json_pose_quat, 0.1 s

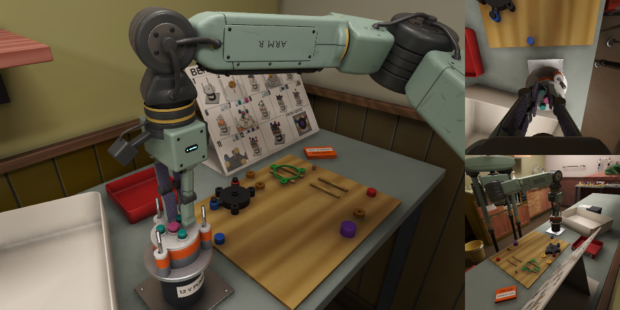R 591 287 936, 0 0 -100, -94 -34 0, 16. Base. Camera 200 349 1237, 83 -31 -47, -36 -93 -2
{"arm": {"position": [0.591, 0.287, 0.936], "rotation": [0.000, -0.817, 0.576, 0.000], "gripper": 0.016}, "base": [0.000, 0.000, 0.000]}

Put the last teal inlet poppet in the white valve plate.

{"arm": {"position": [0.591, 0.288, 0.938], "rotation": [-0.001, -0.817, 0.576, 0.000]}}
